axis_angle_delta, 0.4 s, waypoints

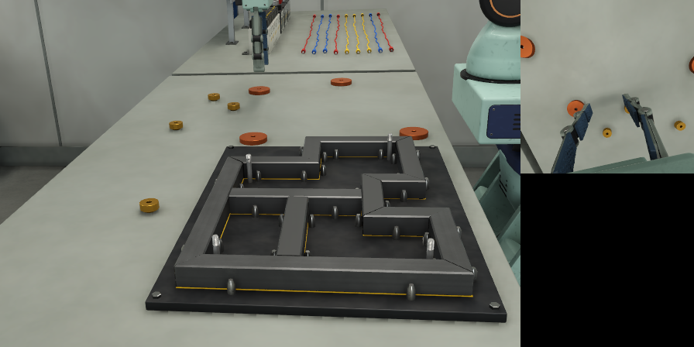R 513 -283 957, -1 1 -100, 1 100 1, 70. Base. Camera 328 1170 1251, 13 -92 -37, -99 -12 -5

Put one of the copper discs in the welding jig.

position: 2.0 -9.8 -2.3; rotation: -0.67 -0.73 -0.08 0.5
base: 0.0 0.0 0.0
